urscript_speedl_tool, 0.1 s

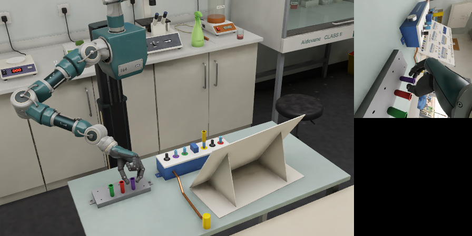R -202 905 1139, 19 71 -68, 97 -1 26, 22, tips 15 28 124, 24 65 125, 6 65 125, -10 40 66, -21 39 60. Base. Camera 968, -2 49 87, 100 4 0

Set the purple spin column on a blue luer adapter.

speedl(in_tool([0.000, 0.000, 0.000, 0.00, 0.00, 0.00]), a=5)
rq_move(219)
set_thumb([0.001, 0.016, 0.000])
set_index([0.000, -0.014, 0.001])
set_middle([0.000, -0.015, 0.001])
set_ring([0.000, 0.000, 0.000])
set_little([0.000, 0.000, 0.000])
set_base([0.000, 0.000, 0.00])
